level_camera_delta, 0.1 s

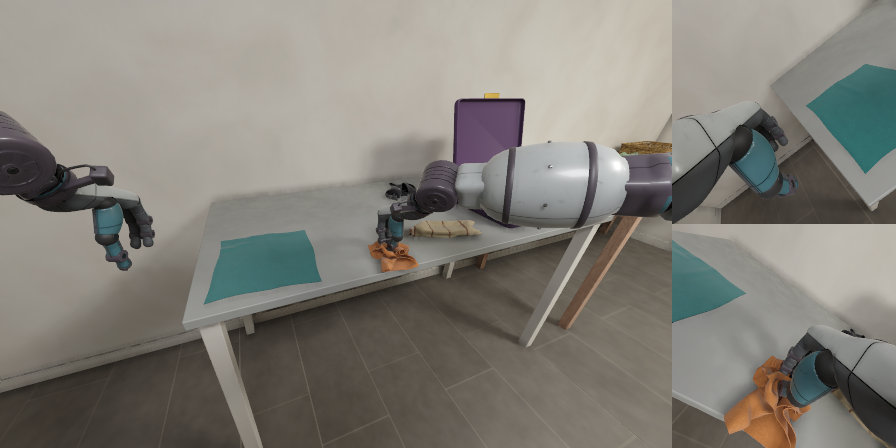R 154 386 594, -1 100 2, -34 -3 94, 0, tips 22 51 151, 30 71 154, 7 69 154. L -414 277 414, -1 100 1, 22 1 -98, 56, tips 21 -20 153, 30 -96 155, 5 -96 155. Base. Head -16 28. Camera 1211, 0 47 88, 100 0 0

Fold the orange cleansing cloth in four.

R503500490t503519492i499486494m500493497 L500500500500500500499t500500500i500500500m500500500 B500500500
